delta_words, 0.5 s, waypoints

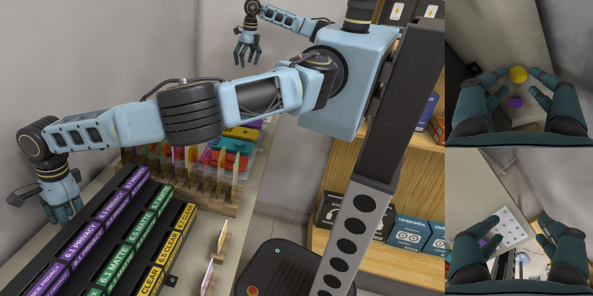R 129 381 1316, 0 100 0, 75 0 66, 59, tips 18 -38 131, 19 38 131, -19 38 131, -19 -37 131. L -318 534 502, 0 100 0, -76 0 65, 34, tips 19 25 131, 19 -25 131, -19 -25 131, -19 25 131. Base. Camera 568, 4 53 85, 100 -7 0

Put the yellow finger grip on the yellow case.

R right 0 open 1t500500500i500500500m500500500r500500500 L down 18 tipaway 0 close 1t500500500i500500500m500500500r500500500 B500500500
